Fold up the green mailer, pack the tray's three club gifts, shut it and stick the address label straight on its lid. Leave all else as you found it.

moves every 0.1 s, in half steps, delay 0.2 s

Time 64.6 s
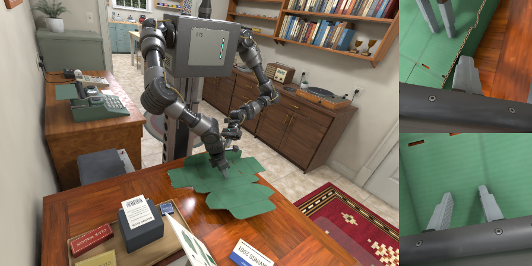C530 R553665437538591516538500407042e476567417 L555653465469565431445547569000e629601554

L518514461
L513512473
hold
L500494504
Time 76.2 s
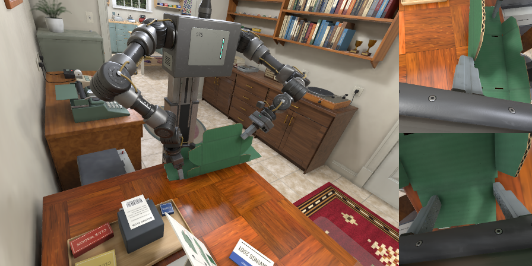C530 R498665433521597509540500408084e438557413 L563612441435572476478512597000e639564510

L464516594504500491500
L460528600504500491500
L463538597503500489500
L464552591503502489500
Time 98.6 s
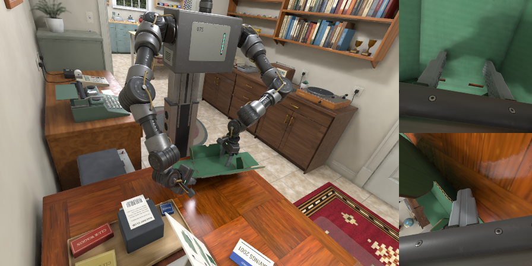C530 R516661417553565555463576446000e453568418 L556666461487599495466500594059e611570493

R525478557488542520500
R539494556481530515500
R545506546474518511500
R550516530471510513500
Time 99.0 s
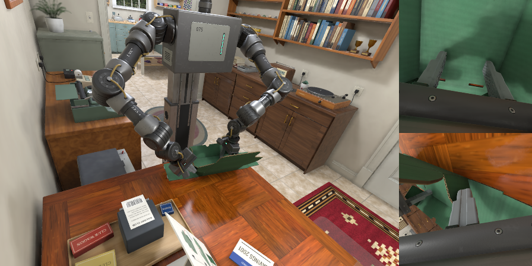C530 R518655429554578532435563458000e431567421 L556666461488599495466500594059e611570493

R556524511469506514500
R550526496473506512500
R536524490478504509500
R522520491486502507500
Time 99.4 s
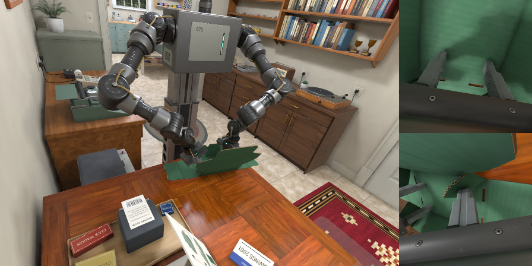C530 R527657435548587513426548453000e438571421 L556666461488599495466500594059e611570493

R512514493
R501504497502500499500
R486490503509498495500
R471482509517496493500
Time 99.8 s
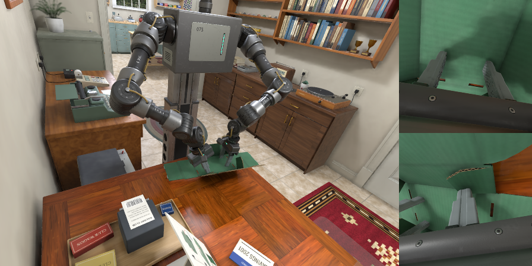C530 R533661433544590502423539449000e445573422 L556666461488599495466500594059e611570493

R458478506524494490500
R453480497527494488500e442474497
R456482485527494488500
R465486476526494489500
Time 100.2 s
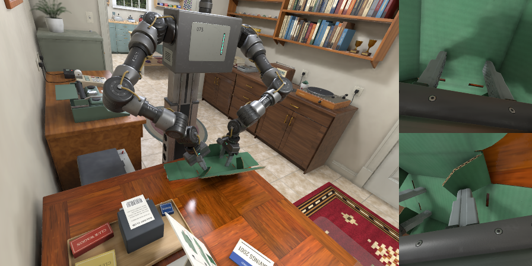C530 R528657435548587513426548452000e437571422 L556666461488599495466500594059e611570493

R473492474523494492500
R472498472514490497510
R459500470501482502500
R455492479484474504528
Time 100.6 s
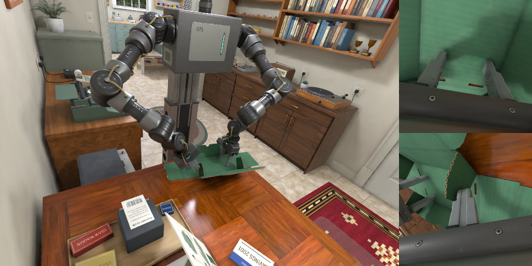C530 R519654431554579530433562459000e430567421 L556666461488599495466500594059e611570493

R465480503466466504500
R477472521454458506530
R483468527450454508500e501464484
R484468529454454511522e515466481
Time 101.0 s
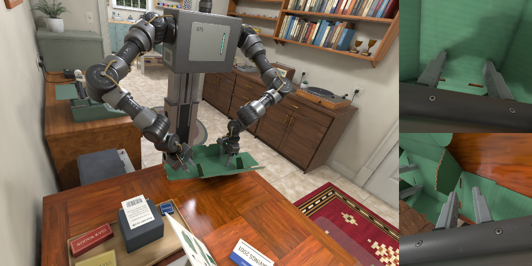C530 R510651429545584529442552437035e427559419 L556666461488599495466500594059e611570493

R486470525457452513500e530470480
R495476521461448516520e556476477
R510484515469444519500
R527494508478442523517
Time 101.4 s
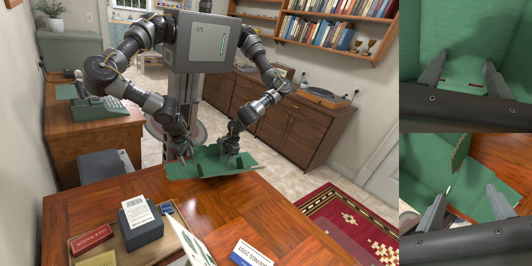C530 R507645435532594513463525410064e429554416 L556666461488599495466500594059e611570493

R541502501486440525500
R547508495494438528516
R551510494499438528500
R543506495502450521500
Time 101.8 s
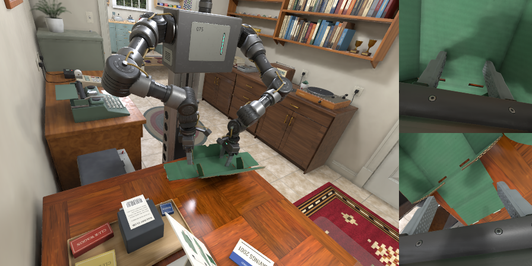C530 R513643437511599506508505400101e457550411 L556666461488599495466500594059e611570493

R523502497501474511500
hold
hold
hold
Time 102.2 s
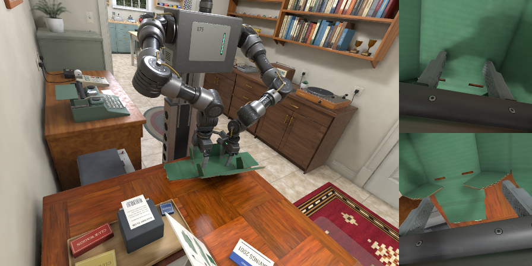C530 R520644436497600508536508407110e471549412 L556666461487599495466500594059e611570493

hold
hold
R502504499
hold
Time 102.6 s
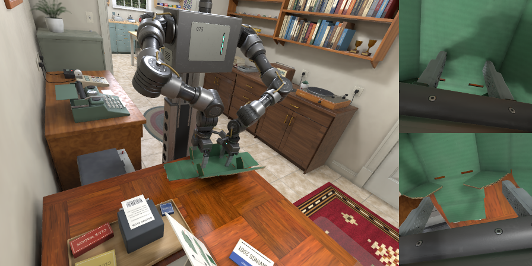C530 R519644436497600508535508407110e471549412 L556666461488599495466500594059e611570493

hold
hold
R501504497e504494500 L500518500
Re505492502
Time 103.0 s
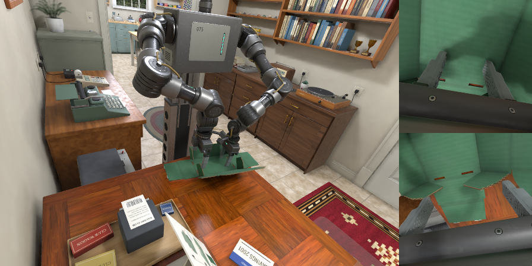C530 R520644436497600508535508407110e471549412 L556666461488599495466500594059e611570493

Re505492504 Le491498505
Re503492505 Le488494507
Re504490507 Le487492509
R501502497e505488509 Le483492511
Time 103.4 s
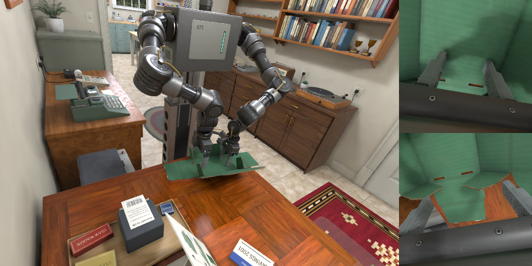C530 R520644436497600508535508407110e471548412 L556666461488599495466500594059e611569493

Re505488509 Le483492511
R501502497e503490505 L500516500e487496509
R501500497e502494504 Le490500507
hold
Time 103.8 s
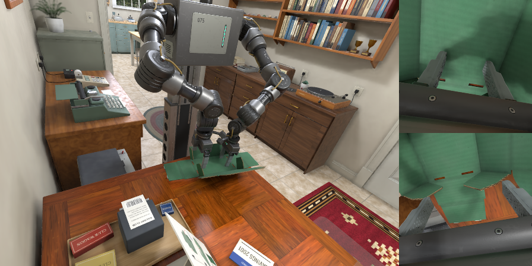C530 R520644436497600508535508407110e472545414 L556666461488599495466500594059e607565494

hold
hold
hold
R500510500
R500520500
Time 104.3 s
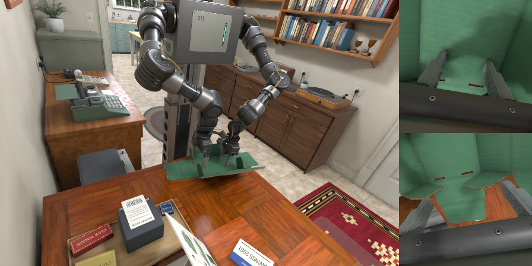C530 R520644436497600508535508407110e472544414 L556666461488599495466500594059e607565494

R500526500
R500522500
R496512509497500499500
R491502521495500498500
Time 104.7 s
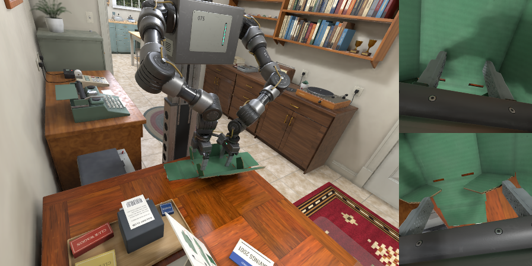C530 R519648437497600508535508407110e472547415 L556666461488599495466500594059e607565494

R488500529
R488502529500500500500
R488504529
R488504529
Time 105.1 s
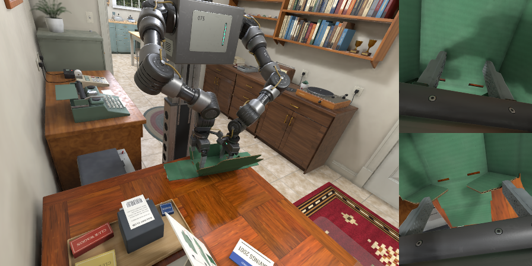C530 R518648441498600504535504407110e471548415 L556666461488599495466500594059e607565494

R487506527506500503500
R488506524508500503500
R492510515502500499500
R497510504495500498481
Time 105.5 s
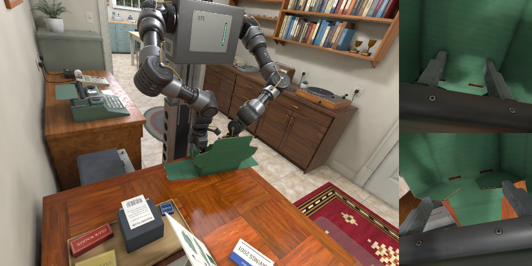C530 R515649448498600506535506407110e471550416 L556666461488599495466500594059e607565494

R502510495
R504510486503500501464
R506514481503500501500
R506516481500500500476 L499508503501498502486
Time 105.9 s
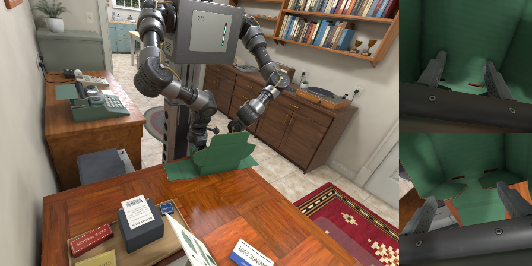C530 R515649448498600504535504407087e471551417 L556666461488599495466500594059e607565494

R506518481495500498500 L498472505
R505516484489500497500 L497430511501498502470
R502514487 L505402513498492501500
L517404520496482502482e557454506
